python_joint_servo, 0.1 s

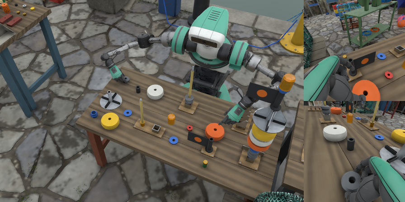R joints 15 70 22 68 113 -102 -58, 421 -526 17, -35 35 -87, 71 70 0, 32, tips 15 15 124, 15 81 126, 6 44 70, -10 41 63, -21 39 57. L joints 85 77 -43 109 95 -61 34, 607 256 183, -4 -48 -88, -100 9 0, 46, tips 15 -5 125, 15 -88 125, 6 -44 74, -10 -40 66, -21 -39 59. Torso joints 31. Base. Camera 1692 352 1523, -58 -30 -76, -44 90 -2
right.servo_j([0.263, 1.215, 0.381, 1.186, 1.980, -1.772, -1.009])
right.gripper.move(0.032)
right.move_thumb(0.015, 0.015, 0.124)
right.move_index(0.015, 0.081, 0.126)
right.move_middle(0.006, 0.044, 0.070)
right.move_ring(-0.010, 0.041, 0.063)
right.move_little(-0.021, 0.039, 0.057)
left.servo_j([1.482, 1.340, -0.753, 1.910, 1.654, -1.072, 0.586])
left.gripper.move(0.046)
left.move_thumb(0.015, -0.005, 0.125)
left.move_index(0.015, -0.088, 0.125)
left.move_middle(0.006, -0.044, 0.074)
left.move_ring(-0.010, -0.040, 0.066)
left.move_little(-0.021, -0.039, 0.059)
torso.move(0.031)
base.move(0.000, 0.000, 0.000)

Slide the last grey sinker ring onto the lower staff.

right.servo_j([0.258, 1.220, 0.397, 1.196, 1.983, -1.779, -0.994])
right.gripper.move(0.017)
right.move_thumb(0.017, 0.039, 0.119)
right.move_index(0.017, 0.058, 0.122)
right.move_middle(0.006, 0.044, 0.068)
right.move_ring(-0.010, 0.041, 0.060)
right.move_little(-0.020, 0.039, 0.054)
left.servo_j([1.481, 1.341, -0.753, 1.910, 1.655, -1.071, 0.585])
left.move_thumb(0.015, -0.006, 0.125)
left.move_index(0.015, -0.087, 0.125)
